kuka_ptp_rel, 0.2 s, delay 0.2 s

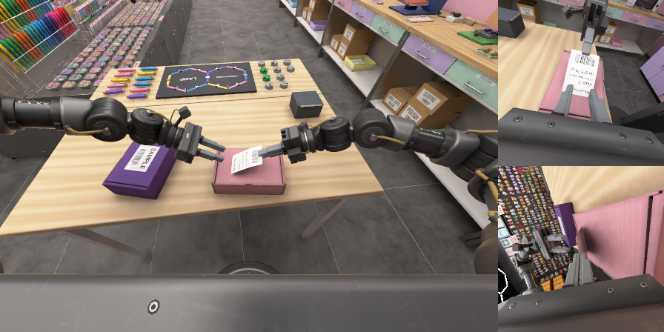R joints 72 45 -84 115 -28 12 -22, 475 -42 131, 1 91 -41, 0 -41 -91, 0. L joints 101 45 -124 116 -7 18 -106, 475 90 132, -1 -87 -50, -100 1 0, 30. Torso joints 665. Base. Head 0 54. Camera 123 1 551, 59 0 -81, 0 -100 0

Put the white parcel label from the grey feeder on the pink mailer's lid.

R: PTP_REL {A1 -1.08, A2 0.30, A3 -0.40, A4 -0.72, A5 0.46, A6 0.44, A7 -1.57}
R: GRIP(1.3)
L: PTP_REL {A1 -2.88, A2 -2.36, A3 0.31, A4 -1.18, A5 1.04, A6 -2.07, A7 -0.99}
